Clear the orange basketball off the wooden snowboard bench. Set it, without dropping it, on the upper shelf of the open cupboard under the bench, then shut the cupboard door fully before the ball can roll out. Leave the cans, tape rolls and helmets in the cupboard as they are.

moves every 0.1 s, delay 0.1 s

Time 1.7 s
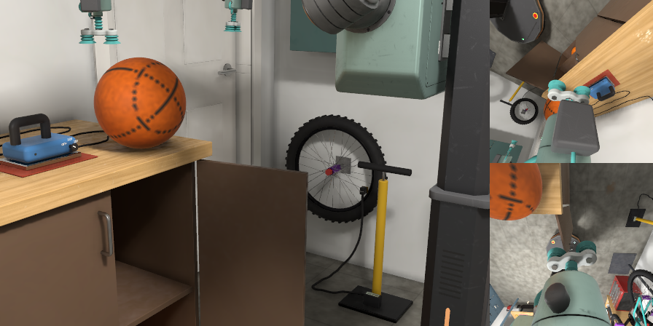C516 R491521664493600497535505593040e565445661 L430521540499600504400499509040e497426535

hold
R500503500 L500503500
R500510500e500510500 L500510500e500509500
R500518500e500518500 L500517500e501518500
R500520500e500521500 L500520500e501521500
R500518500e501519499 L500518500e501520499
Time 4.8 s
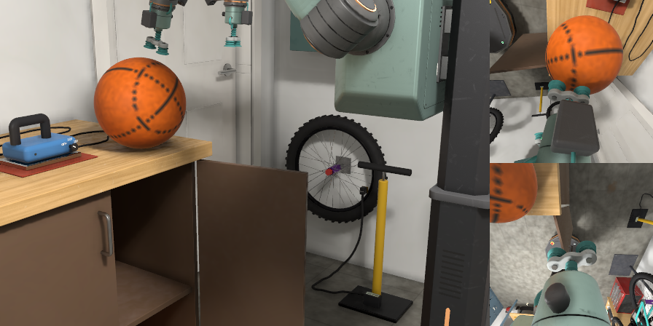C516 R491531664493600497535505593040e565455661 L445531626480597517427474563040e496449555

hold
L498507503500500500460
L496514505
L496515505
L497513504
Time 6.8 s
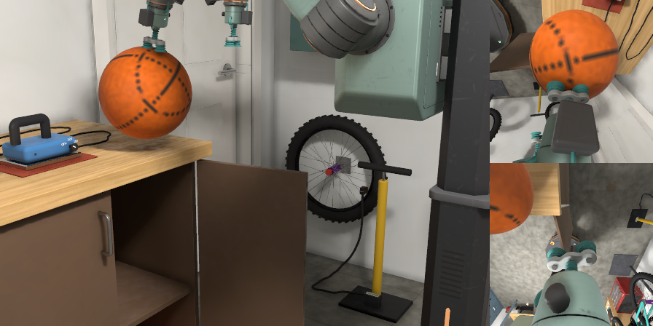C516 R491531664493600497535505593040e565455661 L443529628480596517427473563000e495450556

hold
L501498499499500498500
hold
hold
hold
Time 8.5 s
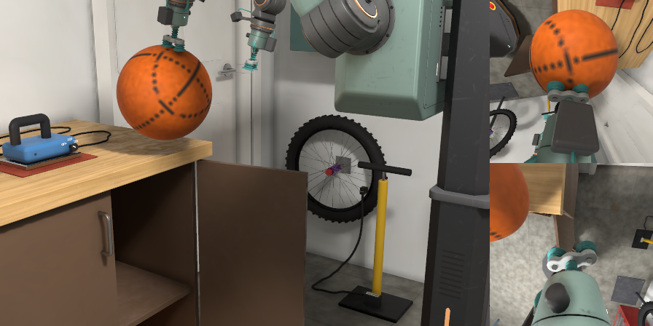C516 R506550657466594503523506597040e585462678 L461529612480595522435470570000e502435541

R530539484504493517500 L541503464500507500500e520479473
R528541485504493516500 L539509465500506500500
R526544487504494515500 L538516467500506500500
R519546488503495514500 L533526471500505500500
R512548489502495513500 L526534474499504500500
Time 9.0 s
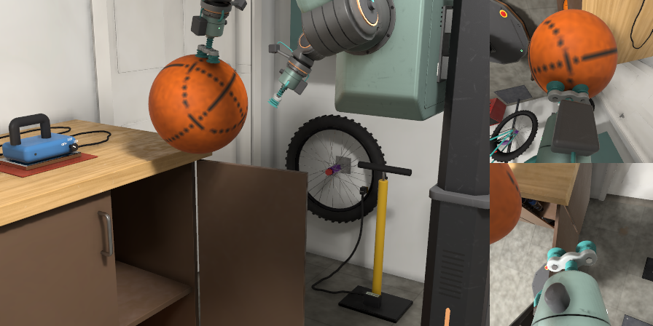C516 R521574649440580504510503599040e595485690 L482537594480594528445465576000e509428529

R505550491502496510500 L519542480499503499500
R500552494502498508500e510566508 L513547486500501499500
R494553496502498506500 L506550490500499500500
R489551498 L502550494
R485546498501499502500 L500551496499499500500
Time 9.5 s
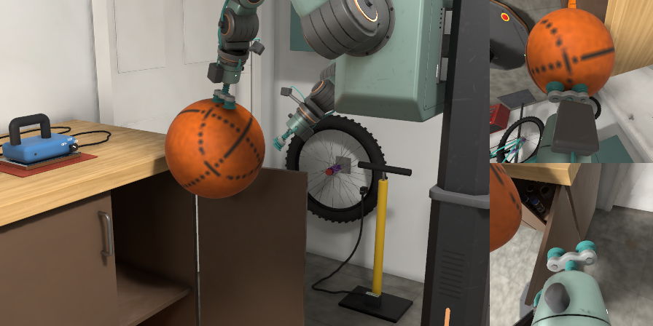C516 R520602645431572504506500600040e596517693 L488564587479593530447463577000e499440545

R484539498 L498551497500499500500
R487529499 L495550499500498500500
R491519499 L492550501
R496509499 L489548504499498500500
L485546507500497500500
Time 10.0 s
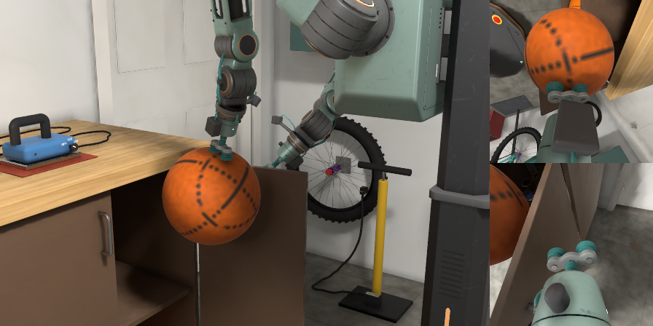C516 R515617645430571504505500600040e588527690 L484593587477592531445462574000e486466562

L481542511501496501500
L478539513500496501500
L475536515500496500500
R500500500 L473533517501496500500
L470531518501496501500e494535505
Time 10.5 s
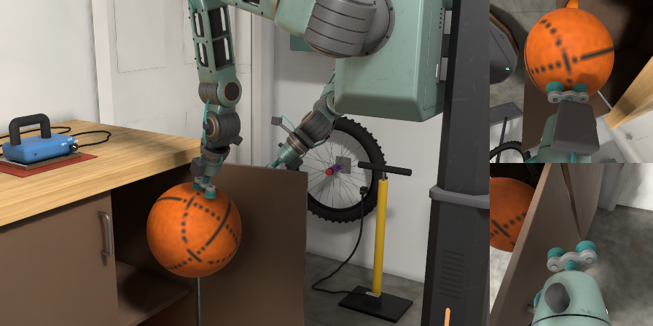C516 R514617645430571504505500600040e588527690 L472616595473591532440459569000e478490567

L469530519500496501500
L469528520501496501500
L469528520501496501500
L468529519501496501500
L469528519501496501500
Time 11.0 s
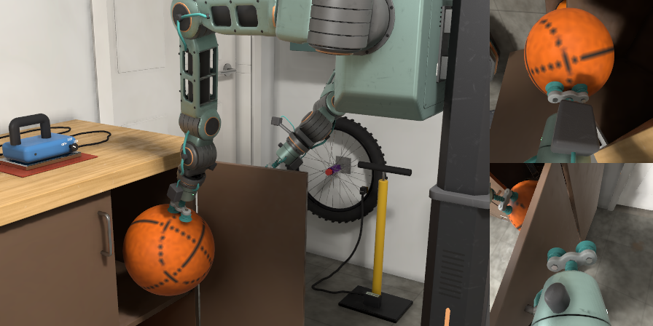C516 R514617645430571504505500600040e588527690 L455635606469590531436456563000e476512568

L472522519501496501500
L475517518501496501500
L477513517501496501500
L480509515501496501500
L485506511
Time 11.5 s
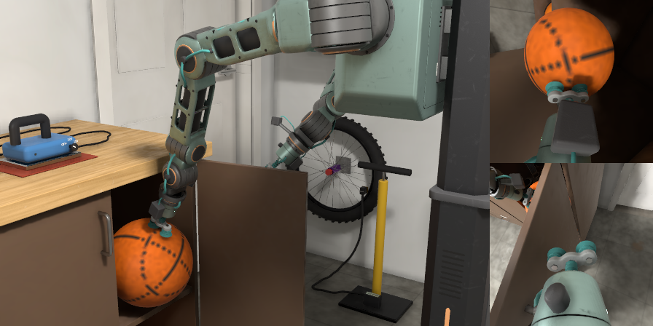C516 R514617645430571504505500600040e588527690 L442647615464588530433453557000e478530566

L491506507500498500500
L496506503
L499505501
L500504500
hold
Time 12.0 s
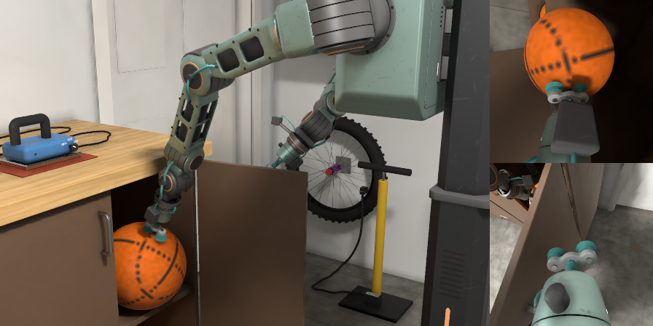C516 R515616645430571504505500600040e588527690 L440650617462587531432452555000e481537566

hold
hold
L500502499500500500530
hold
hold
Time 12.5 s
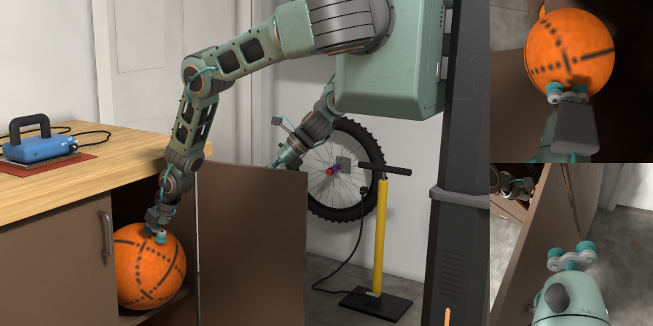C516 R515617645430571504505500600040e588527690 L440651616462587531433451555040e481538565

hold
L502499499500500500500
L510496491503501504500
L519496483507502507500
L523504479510503510500e498495500
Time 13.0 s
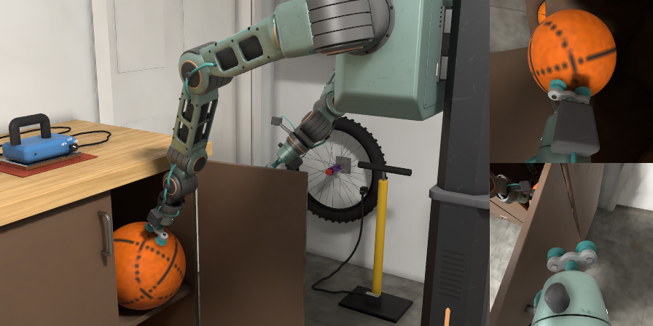C516 R515617645430571504505500600040e588527690 L444650613458583536436445554040e479533565

L522515478511504512500e505515499
L517526481511504513500
L511533485511503513500
L502531493510503512500
L494524501509503509500
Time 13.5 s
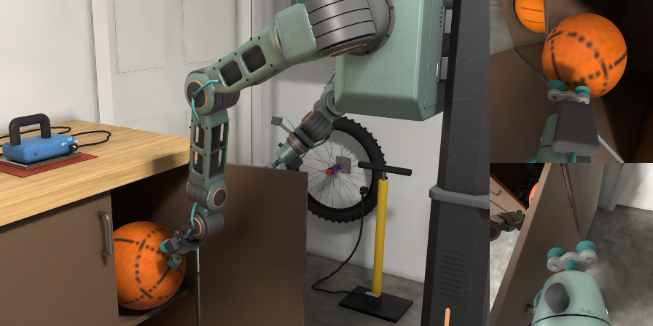C516 R515617645430571504505500600040e588527690 L452664604444563554455422544040e485552561

L486507509505502505500
L479491516
L472482521
L469480523500500500500
L467479524
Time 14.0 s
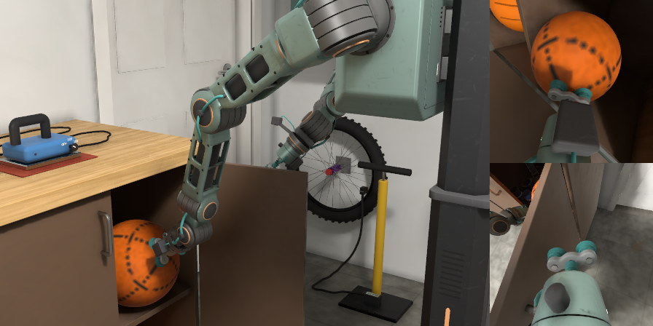C516 R515617645430571504505500600040e588527690 L439660613442557558459418541040e485555559

L469478523
L475473517
L484470509e490471511
L500476497499502499500
L516485487498503498500
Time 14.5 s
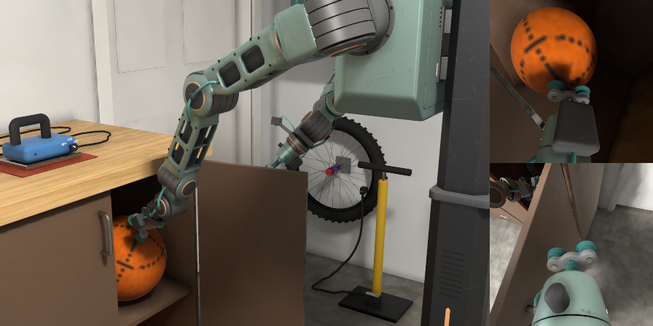C516 R514617645430571504505500600040e588527690 L429646620443558558459419542040e481543563

L525487479497504498500
L531486476496505497500
L533486475496505497500
L532486475496506497500
L532486475496506496500e496473503
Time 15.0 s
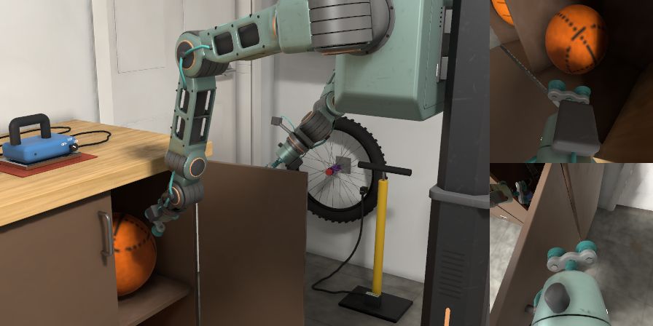C516 R515617645430571504505500600040e588527690 L445638607452565559460424551040e478525567

L531487477497505496500e496478501
L525489481498504497500e499483502
L518492487498503498500
L510496494498502499500
hold
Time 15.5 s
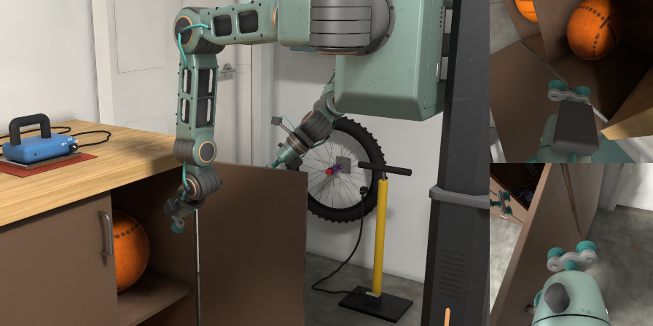C516 R515617645430571504505500600040e588527690 L457633598459569559460428557040e477516568

L501501499
hold
hold
hold
hold
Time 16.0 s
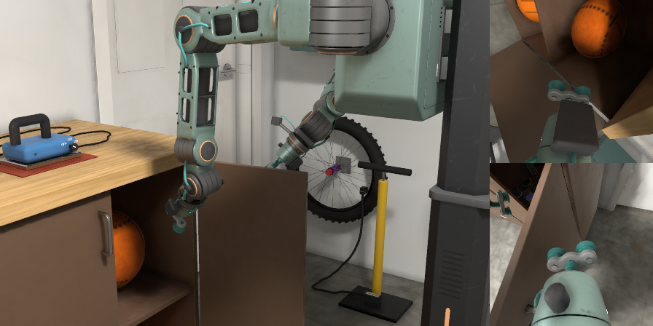C516 R515617645430571504505500600040e588527690 L457633598459570559460428557040e477516568

hold
R497500491500500501500 L500486499500498500500
R494500483 L500471499499496499500
R492499478500500501500 L500459498499493498500
R490499475500500502500e485512492 L501451497499492498500
R487500469500500503500e481518488 L501448497498492498500
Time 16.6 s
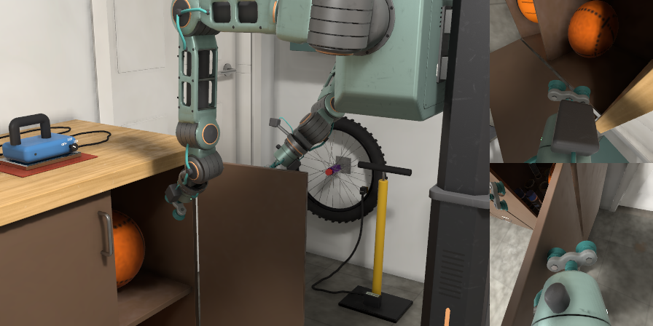C516 R511616637428570504505500600040e582531687 L457619598456571555454430555040e476498567

R483500466500500503500 L501448498498492498500
R479500465500500504500 L500448499498492499500e513448493
R475500467500500504500 L498448498498492499500e518449493
R473500470500500504500 L498448498498492498500e520450490
R470499472500500504500 L498448500499493498500
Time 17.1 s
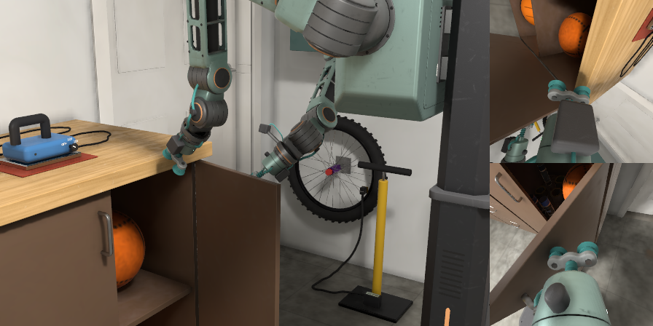C516 R500617619424565504505500600040e567540677 L457590596451574545445433550040e483468562

R467499476501500504500 L497450500499494499500
R465500479500500504500 L497453500499494499500
R463500483500500504500 L497462500499495499500
R462499487500500504500 L498473501499497499500
R461499491500500504500 L499486501
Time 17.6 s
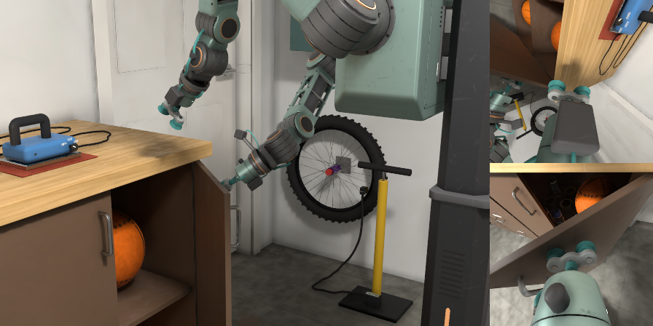C516 R480617608419559504505500600040e555546665 L456565596448576538438435545040e493449553

R460500494500500504500
R460500498500500504500
R461500502501500505500
R466499505501500504500 L500500500
R472499506500500503500
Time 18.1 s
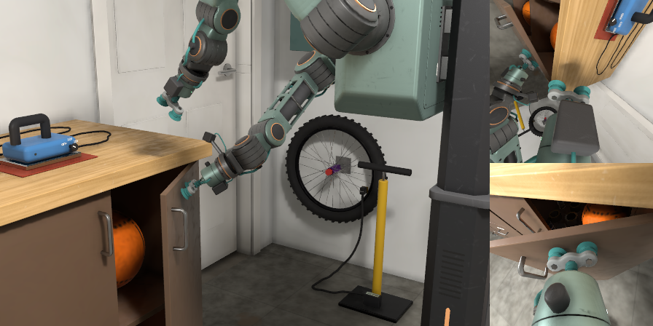C516 R458617606415552505506500600040e547548655 L455563596448577538438436545040e494448552

R477500507500500503500
R481500507500500503500
R483500507500500502500
R485500506500500502500
R492500504
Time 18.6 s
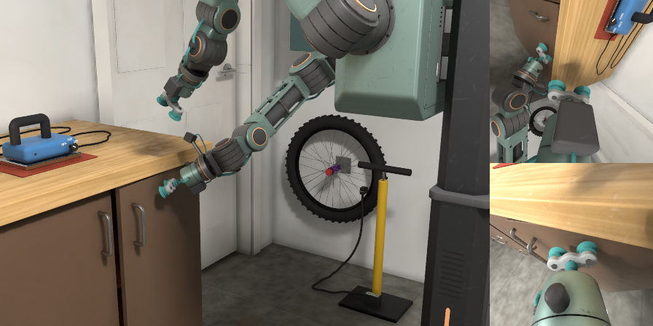C516 R447617610412548505506500600040e544549650 L455563596448577538438436545040e493448552

hold
R500499501
hold
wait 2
L499500501
hold
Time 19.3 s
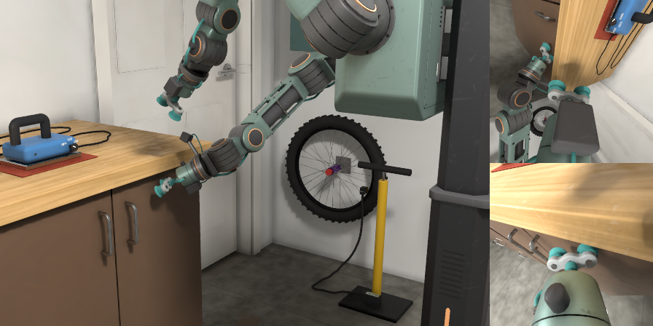C516 R445617611412547505506500600040e544549650 L455563596448577538438436545040e493448552

hold
hold
R511495492500500496500
R524489483500499491500
R533485477499499488500 L500500500
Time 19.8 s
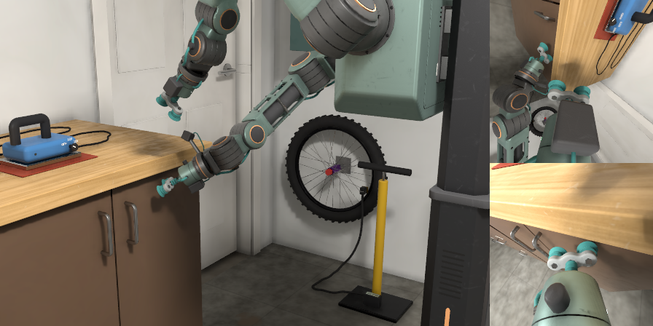C516 R450614607415553505505500600040e545547653 L455563597448577538438436545040e493448552

R537483474499500487500
R532485478500500489500
R523489484500499491500
R512495491
hold
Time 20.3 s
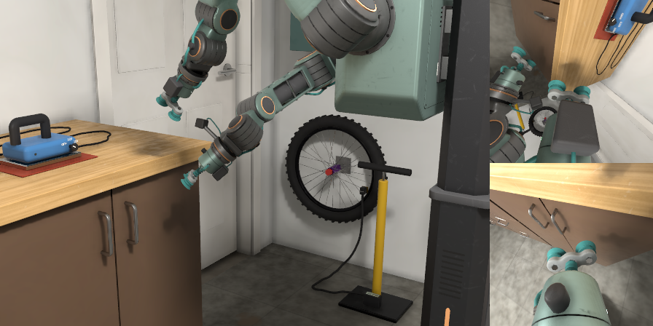C516 R465608597425567504505500600040e548548657 L455563597448577538438436545040e493449552

hold
hold
hold
hold
hold
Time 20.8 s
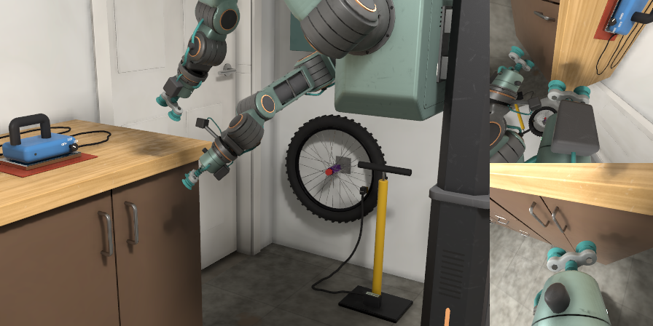C516 R465608597426567503505500600040e548548656 L455563597448577538438436545040e493449552

hold
hold
hold
hold
hold
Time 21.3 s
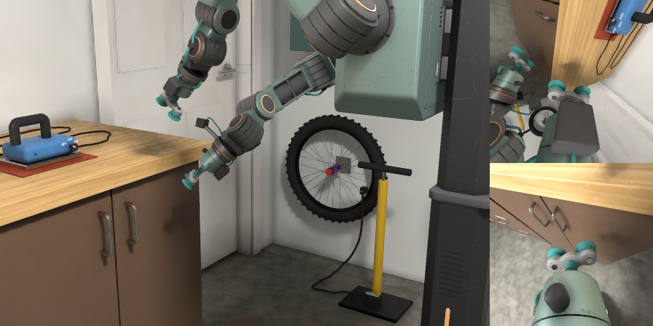C516 R465608597426567503505500600040e548548656 L455563597448577538438436545040e493449552

done
